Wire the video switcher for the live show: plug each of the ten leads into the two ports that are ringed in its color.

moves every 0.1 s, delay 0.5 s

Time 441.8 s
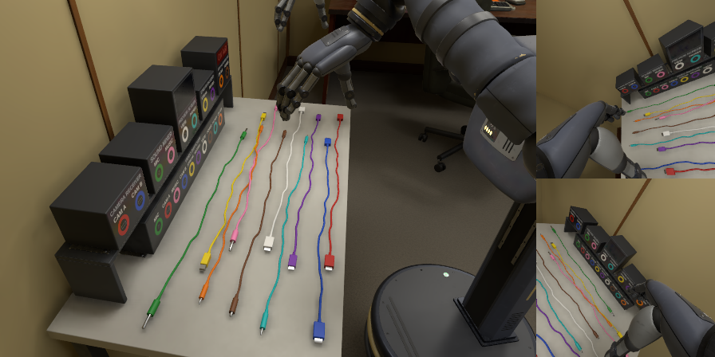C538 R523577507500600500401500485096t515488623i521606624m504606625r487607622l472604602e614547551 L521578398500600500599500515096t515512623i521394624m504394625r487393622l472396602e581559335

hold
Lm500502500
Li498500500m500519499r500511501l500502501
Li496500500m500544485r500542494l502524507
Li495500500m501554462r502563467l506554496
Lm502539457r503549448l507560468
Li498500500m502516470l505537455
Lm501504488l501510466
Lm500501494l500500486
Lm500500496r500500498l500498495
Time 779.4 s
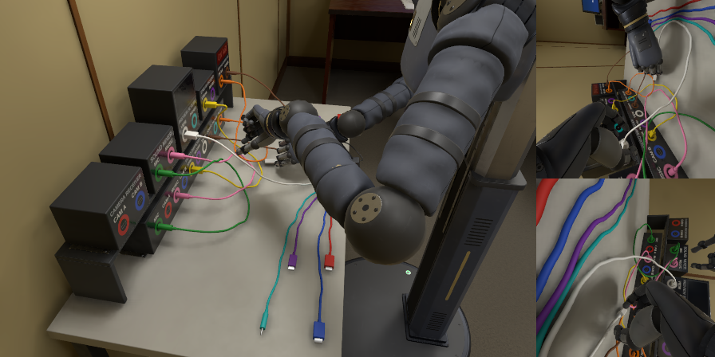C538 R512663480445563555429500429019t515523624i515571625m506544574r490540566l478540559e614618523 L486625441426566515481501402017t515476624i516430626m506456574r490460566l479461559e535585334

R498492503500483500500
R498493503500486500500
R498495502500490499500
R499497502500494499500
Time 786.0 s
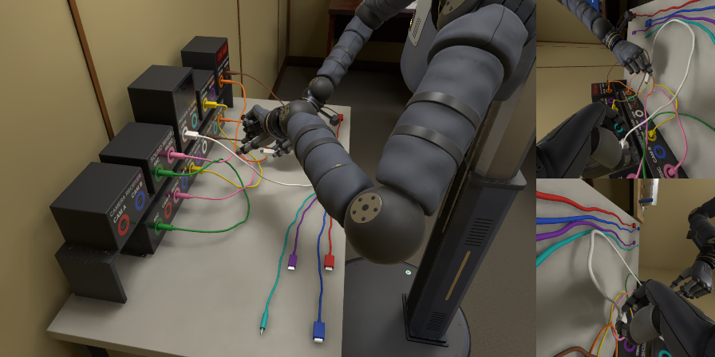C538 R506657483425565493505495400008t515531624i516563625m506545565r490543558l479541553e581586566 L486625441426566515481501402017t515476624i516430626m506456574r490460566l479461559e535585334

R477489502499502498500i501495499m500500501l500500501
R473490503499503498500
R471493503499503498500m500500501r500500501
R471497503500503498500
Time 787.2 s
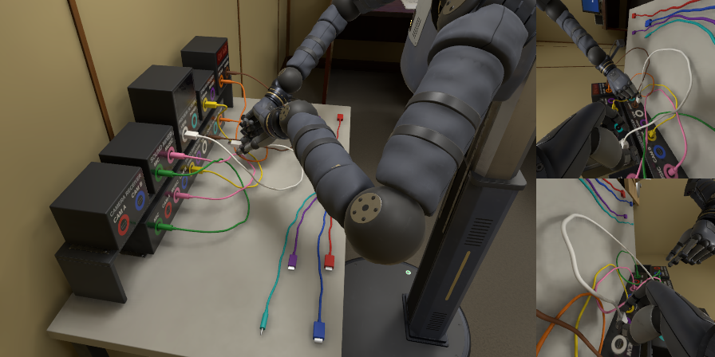C538 R481652486428570498496493400008t514531624i515563626m506543567r490542560l478541555e561578563 L486625441426566515481501402017t515476624i516430626m506456574r490460566l479461559e535585334

hold
hold
hold
hold
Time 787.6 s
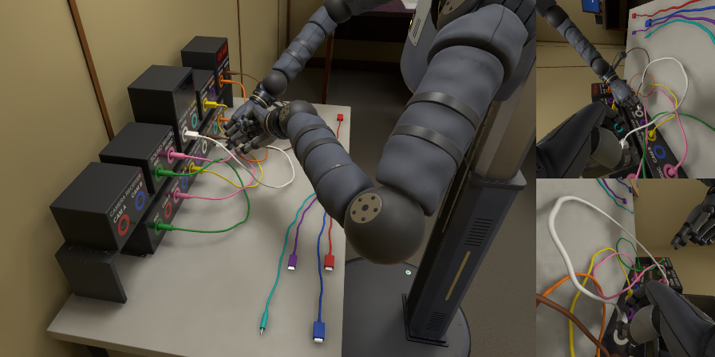C538 R471655488429571499493492401008t514531624i515563626m506543567r490542560l478541555e554578559 L486625441426566515481501402017t515476624i516430626m506456574r490460566l479461559e535585334

R498502500501500500500
R496505500
R495509500502500499500
R495513500503500499500
R495515500503500500500
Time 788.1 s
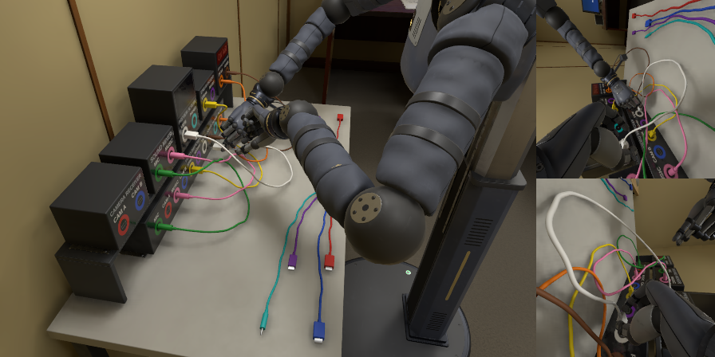C538 R470656488429571500493492401008t514531624i515563626m506543567r490542560l478541555e552579557 L486625441426566515481501402017t515476624i516430626m506456574r490460566l479461559e535585334

R498516500503500500500
R499513500
R499510500
R500507500
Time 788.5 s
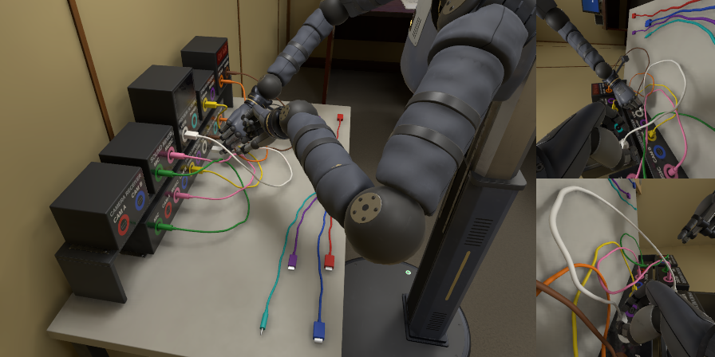C538 R468659488430571501493495400008t514531624i515563626m506543567r490542560l478541555e551579556 L486625441426566515481501402017t515476624i516430626m506456574r490460566l479461559e535585334

R500505500t501504499
R500504500
R500504500
R500504500
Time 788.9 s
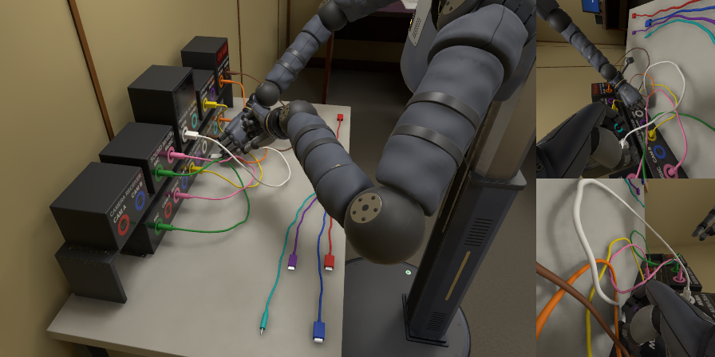C538 R467665488430571504493498400008t514531624i516563626m506543567r490542560l478541555e549582552 L486625441426566515481501402017t515476624i516430626m506456574r490460566l479461559e535585334

R500504500t502506499i501493498
Rt502507499m500501499r499500499l501500499
R500504501t502508498i501492498r499500498
Ri501491498m500501498r500501497l500501498
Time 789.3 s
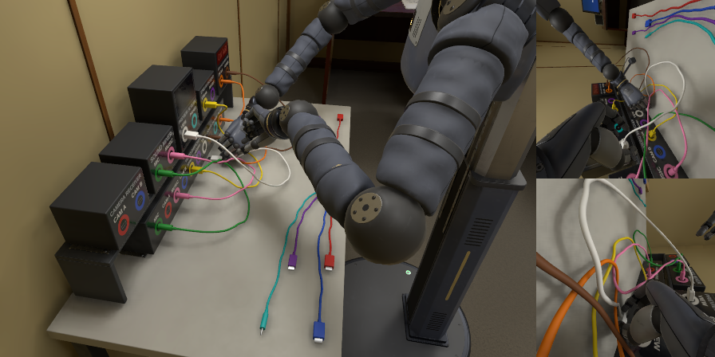C538 R467667488430571503493498400008t514531624i515563626m506543567r490542560l478541555e550584551 L486625441426566515481501402017t515476624i516430626m506456574r490460566l479461559e535585334

Rt502509498m500500497
Rm500500497r500501498l500501498
R500503501
R500502501i501490497m500501499r500501499
R500501501
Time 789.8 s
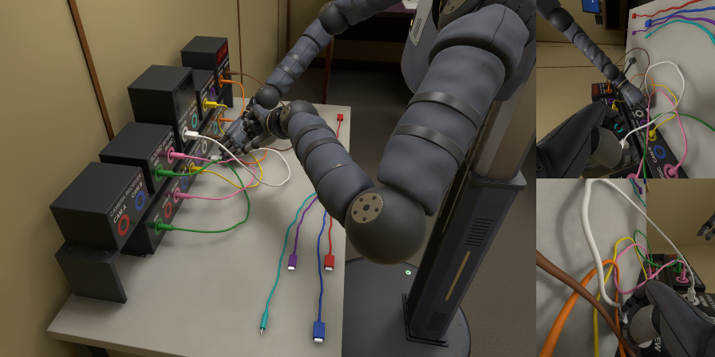C538 R467667488430571503493498400008t513531624i515563625m507544566r490542559l479541554e550584550 L486625441426566515481501402017t515476624i516430626m506456574r490460566l479461559e535585334

R500500501
R500498501
R500496500
R500494500t502507498i501493498
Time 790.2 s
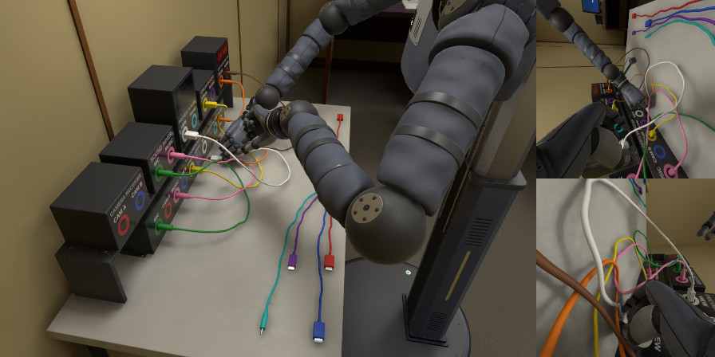C538 R467667488430571503493498400008t513531624i515562626m507544563r490543557l478542551e550584550 L486625441426566515481501402017t515476624i516430626m506456574r490460566l479461559e535585334

R501493500t501505499i501495499m500499502r500499501l501499501
R501495500m500499503r500498502l501499502
Rm500499504r500499503l500499503
Rl500499502
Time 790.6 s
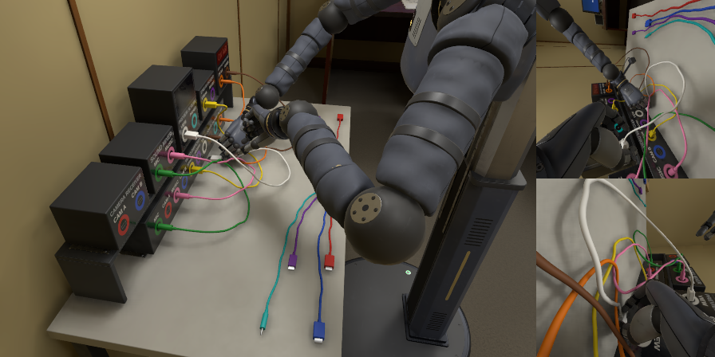C538 R467666488430571504493498400008t514531624i515562626m507545563r490543556l478542551e550584551 L486625441426566515481501402017t515476624i516430626m506456574r490460566l479461559e535585334

hold
hold
R500498500
R500495500
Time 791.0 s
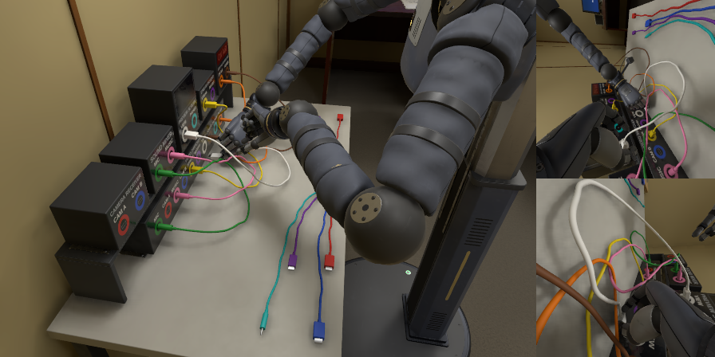C538 R467664488430571504493498400008t515531624i516563626m507544565r490542558l479541553e550582552 L486625441426566515481501402017t515476624i516430626m506456574r490460566l479461559e535585334

R499492500
R499489500500499500500
R499488501
R499489501
R499491501500499500500
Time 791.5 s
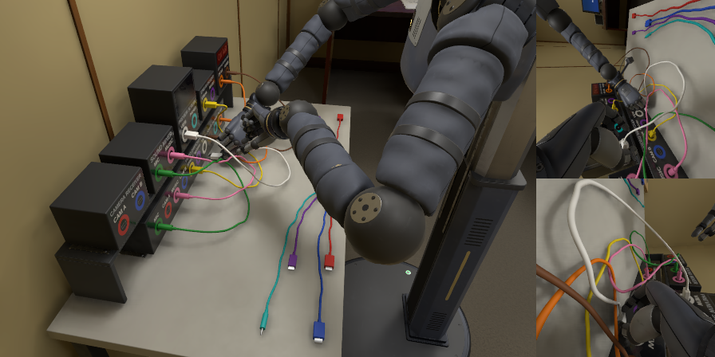C538 R467664488430571503493498400008t515531625i516563626m507544567r490542560l478540554e549582552 L486625441426566515481501402017t515476624i516430626m506456574r490460566l479461559e535585334

R498494501
R499497500
R500499499
hold
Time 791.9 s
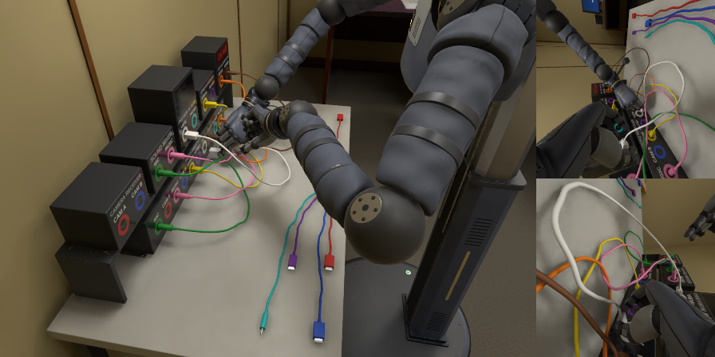C538 R466659488430571503494498400008t515531625i516563626m507544567r490542560l478540554e548578554 L486625441426566515481501402017t515476624i516430626m506456574r490460566l479461559e535585334

hold
R499500501501500500500
R497500501502500500500
R497500501
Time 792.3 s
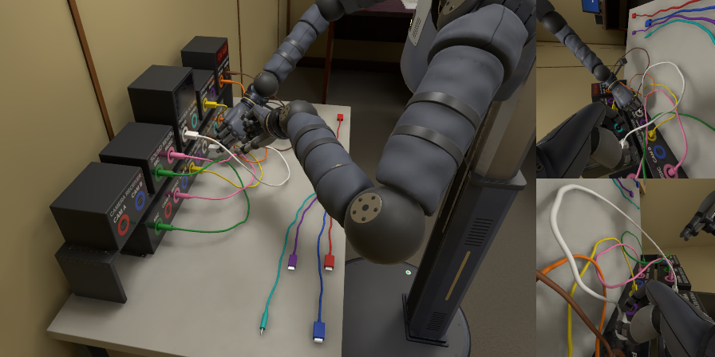C538 R466657489430571502494498400008t515531624i516563626m507544567r490542560l478540554e547576555 L486625441426566515481501402017t515476624i516430626m506456574r490460566l479461559e535585334

R497500501
hold
R497500502
R497500501
R497500500t500506498i500493498
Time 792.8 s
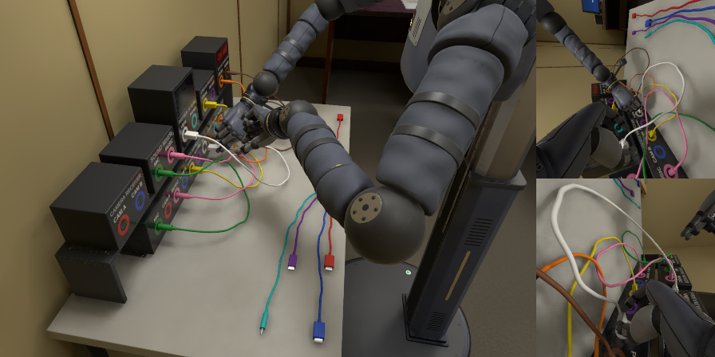C538 R465657489430571503494499400008t515531624i516563626m507544567r490542560l478540554e547575554 L486625441426566515481501402017t515476624i516430626m506456574r490460566l479461559e535585334

R497500500t500507498i501492498
R497500502t500508498i501491497m500500499r500500499l500501499
R497500502m500501498r500500498l500501498
R497500501t500509498i501490497m500500497r499501497
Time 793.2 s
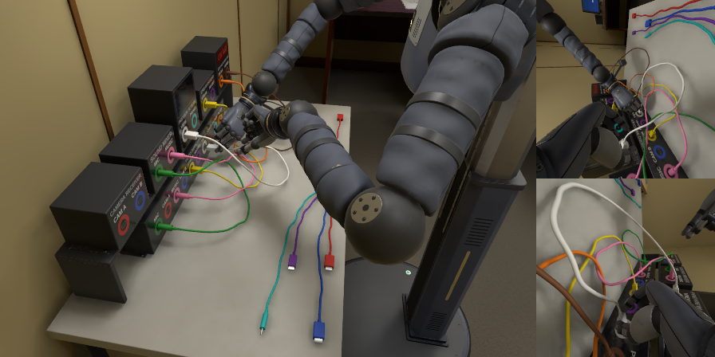C538 R465657489430571503495500400007t515531624i516563626m507544567r490542560l478540554e546575554 L486625441426566515481501402017t515476624i516430626m506456574r490460566l479461559e535585334

Rm500500497l500501498
Rm500500498
hold
hold
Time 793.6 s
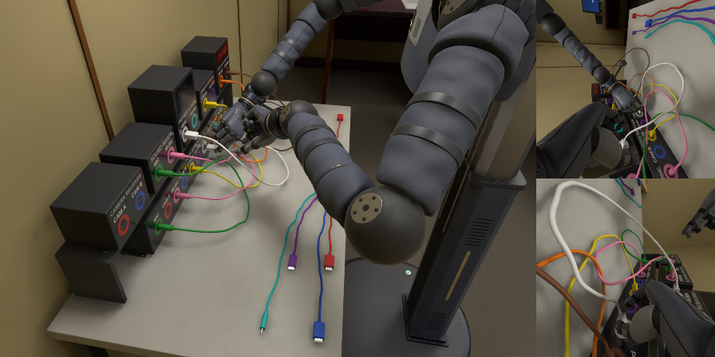C538 R464657489430571503495499400007t515532624i516562626m507544567r490542560l478540554e545574554 L486625441426566515481501402017t515476624i516430626m506456574r490460566l479461559e535585334

hold
hold
hold
hold
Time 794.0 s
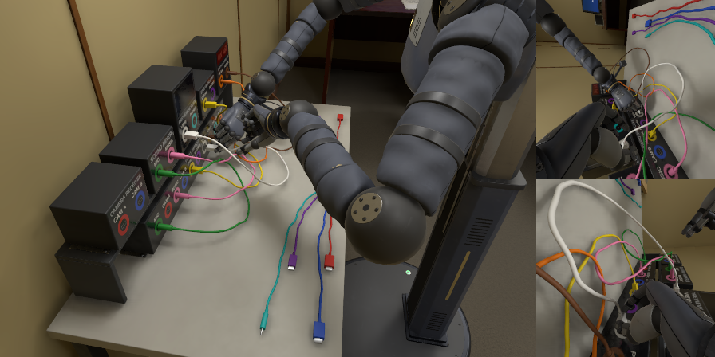C538 R464657489430571503495499400007t516532624i515562625m507544563r489543557l478542551e545574554 L486625441426566515481501402017t515476624i516430626m506456574r490460566l479461559e535585334

hold
hold
hold
hold
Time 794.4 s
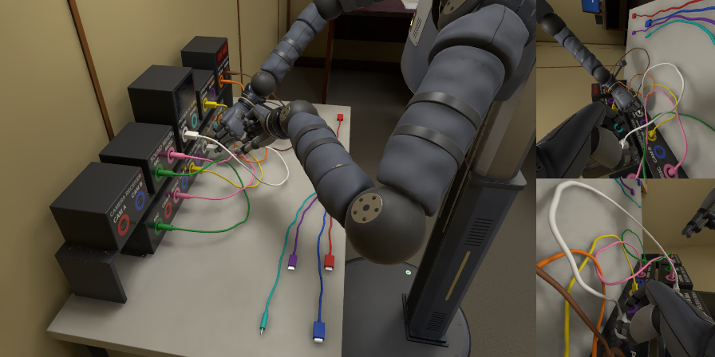C538 R464657489430571503495499400007t516532624i515562625m507544563r489543557l478542551e545574554 L486625441426566515481501402017t515476624i516430626m506456574r490460566l479461559e535585334

Rm500501499r500500499
hold
hold
hold
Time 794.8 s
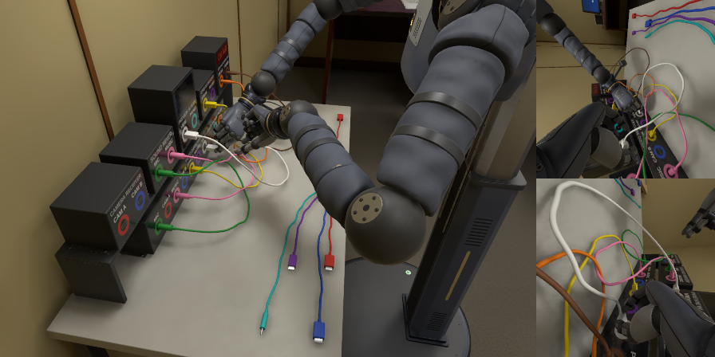C538 R464657489430571503495499400005t516533624i515561625m507544563r489543557l478542551e545574554 L486625441426566515481501402017t515476624i516430626m506456574r490460566l479461559e535585334

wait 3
R496500504500501501500t501508498i502491498
R497500506499501501500
R497500507498502501500i501490497
R497501506498503501500t500508498
R496501506498504501500
R496500506498505501500
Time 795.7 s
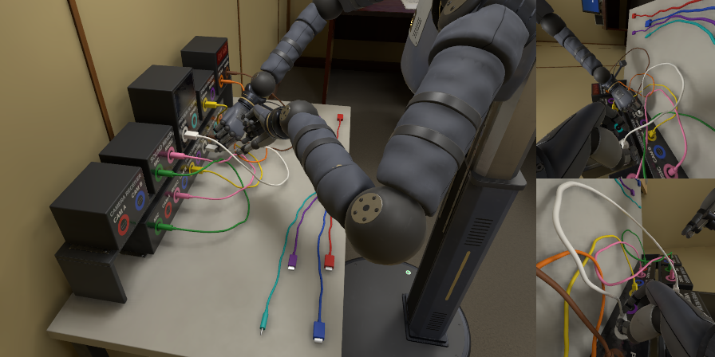C538 R464657488430571503495499400003t515535624i516560625m507545562r490543556l478542551e545574553 L486625441426566515481501402017t515476624i516430626m506456574r490460566l479461559e535585334

R495500505499505500500
R495501504500504500500
R494500504
R494500504
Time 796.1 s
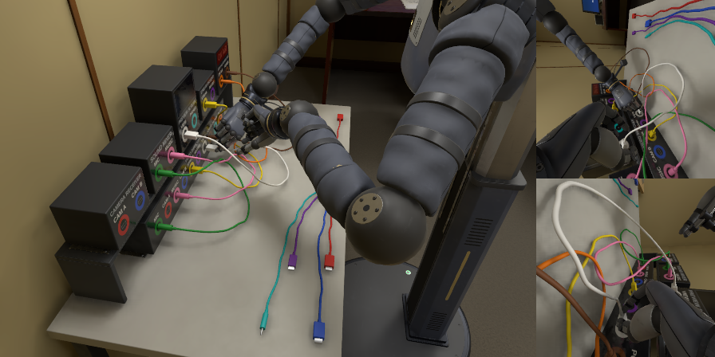C538 R465657489429571502493496400003t515536624i516561625m507545562r490543556l478542551e548576554 L486625441426566515481501402017t515476624i516430626m506456574r490460566l479461559e535585334

hold
hold
hold
R495501506501503501500t501509497i501487496
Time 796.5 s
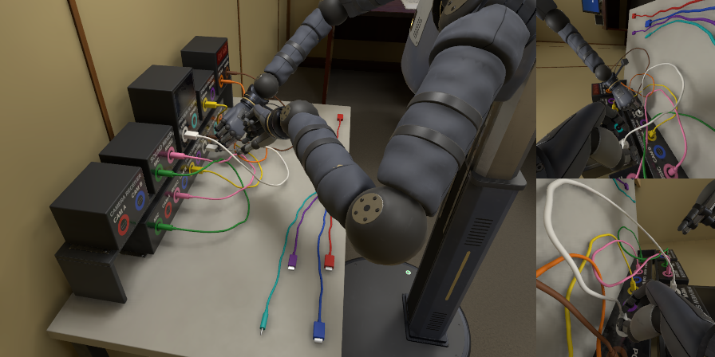C538 R465657489430571504489494401003t514536624i516561625m507545562r490543556l478542551e550579555 L486625441426566515481501402017t515476624i516430626m506456574r490460566l479461559e535585334

R495501507501504501500
R496500508501505500500
R495500508501506500500t502509497i502487496
R495500506501508500500
R494501504500510501500
